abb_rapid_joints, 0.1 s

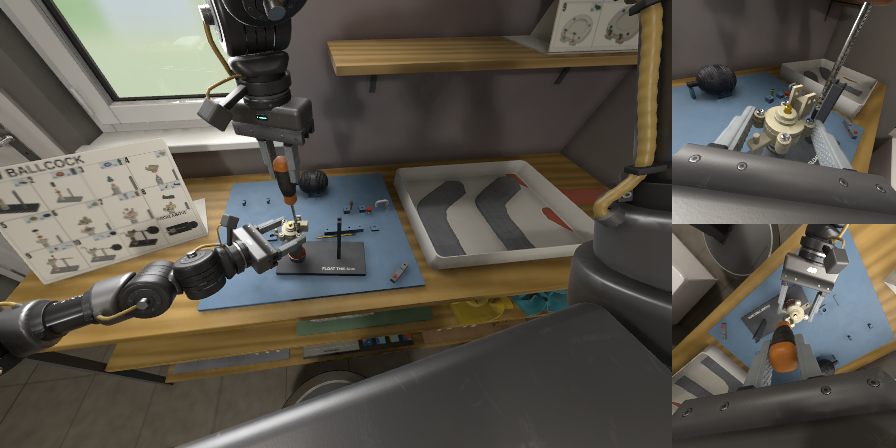R joints 147 -2 -128 98 -42 52 -133, 464 -24 1154, -1 -1 -100, 56 83 -1, 28. L joints 60 39 -90 125 2 -26 -117, 488 -9 966, 46 -86 -22, -88 -47 0, 72. Torso joints 706. Base. Head -16 50. Camera 124 -21 1398, 62 -18 -76, -28 -96 0
T_ROB_R: MoveAbsJ [147.0,-2.3,-127.9,98.0,-41.5,51.8,-132.6], vmax, fine, tool0;
T_ROB_R: g_MoveTo 28.5;
T_ROB_L: MoveAbsJ [60.1,39.2,-89.6,124.5,2.0,-25.9,-116.8], vmax, fine, tool0;
T_ROB_L: g_MoveTo 71.9;
Set_torso [705.7];
Set_base [0.0,0.0,0.0];
Set_head [-16.0,49.6];

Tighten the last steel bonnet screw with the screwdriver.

T_ROB_R: MoveAbsJ [146.5,-2.2,-127.5,98.0,-42.1,51.3,-130.1], vmax, fine, tool0;
T_ROB_R: g_MoveTo 0.4;
T_ROB_L: g_MoveTo 61.9;
